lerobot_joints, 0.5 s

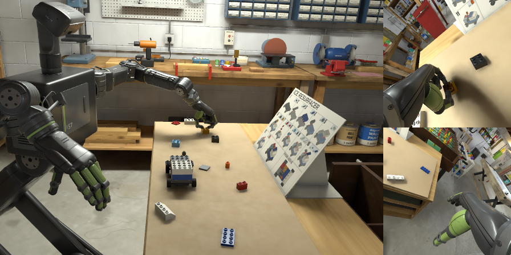R joints 95 100 -68 123 -91 79 -156, 354 -420 188, 0 0 -100, 100 0 0, 96, tips 15 -12 123, 21 106 124, 4 106 125, -13 107 122, -28 104 102. L joints 87 92 -94 107 61 -56 49, 436 505 28, 0 0 -100, -92 -40 0, 7, tips 18 -31 106, 18 -62 108, 6 -43 69, -10 -40 61, -21 -39 55. Torso joints 323. Base. Camera 710 -975 563, -21 92 -33, 97 24 5
{"right_j1.pos": 94.9, "right_j2.pos": 100.2, "right_j3.pos": -67.7, "right_j4.pos": 123.3, "right_j5.pos": -90.6, "right_j6.pos": 79.2, "right_j7.pos": -155.8, "right_grip.pos": 100, "right_thumb_x.pos": 15.0, "right_thumb_y.pos": -12.0, "right_thumb_z.pos": 123.1, "right_index_x.pos": 21.1, "right_index_y.pos": 105.7, "right_index_z.pos": 124.2, "right_middle_x.pos": 4.0, "right_middle_y.pos": 106.3, "right_middle_z.pos": 125.3, "right_ring_x.pos": -12.5, "right_ring_y.pos": 106.7, "right_ring_z.pos": 121.6, "right_little_x.pos": -28.1, "right_little_y.pos": 104.4, "right_little_z.pos": 102.2, "left_j1.pos": 87.3, "left_j2.pos": 91.8, "left_j3.pos": -94.3, "left_j4.pos": 107.2, "left_j5.pos": 61.2, "left_j6.pos": -56.0, "left_j7.pos": 48.6, "left_grip.pos": 7, "left_thumb_x.pos": 17.5, "left_thumb_y.pos": -30.8, "left_thumb_z.pos": 106.3, "left_index_x.pos": 18.0, "left_index_y.pos": -62.5, "left_index_z.pos": 107.8, "left_middle_x.pos": 6.1, "left_middle_y.pos": -43.2, "left_middle_z.pos": 68.6, "left_ring_x.pos": -9.7, "left_ring_y.pos": -39.9, "left_ring_z.pos": 61.0, "left_little_x.pos": -20.6, "left_little_y.pos": -39.2, "left_little_z.pos": 55.2, "t1.pos": 322.9, "forward.pos": 0.0, "left.pos": 0.0, "turn_left.pos": 0.0}

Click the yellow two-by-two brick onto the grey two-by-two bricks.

{"right_j1.pos": 94.9, "right_j2.pos": 100.3, "right_j3.pos": -67.7, "right_j4.pos": 123.3, "right_j5.pos": -90.6, "right_j6.pos": 79.2, "right_j7.pos": -155.8, "right_grip.pos": 100, "right_thumb_x.pos": 14.9, "right_thumb_y.pos": -12.0, "right_thumb_z.pos": 123.1, "right_index_x.pos": 21.1, "right_index_y.pos": 105.6, "right_index_z.pos": 124.3, "right_middle_x.pos": 3.9, "right_middle_y.pos": 106.3, "right_middle_z.pos": 125.3, "right_ring_x.pos": -12.6, "right_ring_y.pos": 106.7, "right_ring_z.pos": 121.6, "right_little_x.pos": -28.2, "right_little_y.pos": 104.3, "right_little_z.pos": 102.2, "left_j1.pos": 88.8, "left_j2.pos": 92.0, "left_j3.pos": -91.9, "left_j4.pos": 107.7, "left_j5.pos": 63.3, "left_j6.pos": -59.6, "left_j7.pos": 46.9, "left_grip.pos": 0, "left_thumb_x.pos": 17.7, "left_thumb_y.pos": -34.8, "left_thumb_z.pos": 104.3, "left_index_x.pos": 18.2, "left_index_y.pos": -58.0, "left_index_z.pos": 105.9, "left_middle_x.pos": 6.1, "left_middle_y.pos": -44.2, "left_middle_z.pos": 64.2, "left_ring_x.pos": -9.6, "left_ring_y.pos": -41.4, "left_ring_z.pos": 57.8, "left_little_x.pos": -21.0, "left_little_y.pos": -40.2, "left_little_z.pos": 52.2, "t1.pos": 322.9, "forward.pos": 0.0, "left.pos": 0.0, "turn_left.pos": 0.0}
